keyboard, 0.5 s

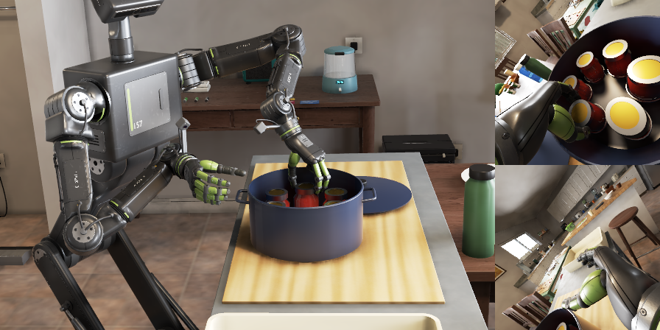R -66 606 1652, 93 11 -34, -34 -5 -94, 86, tips 15 -4 124, 21 97 125, 4 97 125, -12 98 121, -28 96 106. L 118 716 1870, -3 100 1, -81 -3 59, 57, tips 16 -10 124, 24 -82 125, 6 -82 125, -10 -43 56, -22 -42 51. Base. Camera 1634, -2 33 94, 100 5 0

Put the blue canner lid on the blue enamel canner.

L> d1 r10 z10 thumb -1 1 0 index 0 -2 0 middle 0 -2 0 ring 0 2 9 little 1 3 7
